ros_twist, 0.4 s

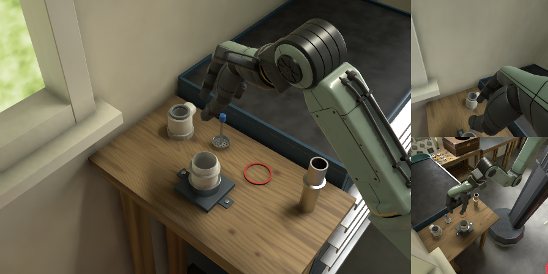R 592 336 207, 14 43 -89, 98 -21 5, 18, tips 19 30 149, 20 81 150, 8 53 89, -13 48 80. Camera 13 497 723, 68 -19 -71, -25 -97 2

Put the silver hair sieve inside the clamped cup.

twist: {linear: {x: 0.104, y: -0.159, z: -0.113}, angular: {x: 0.33, y: -0.02, z: -0.35}}
gripper: {position: 0.009}
thumb: {thumb_x: 0.001, thumb_y: 0.006, thumb_z: -0.005}
index: {index_x: 0.002, index_y: -0.014, index_z: -0.005}
middle: {middle_x: 0.000, middle_y: 0.000, middle_z: -0.003}
ring: {ring_x: 0.000, ring_y: -0.001, ring_z: -0.004}
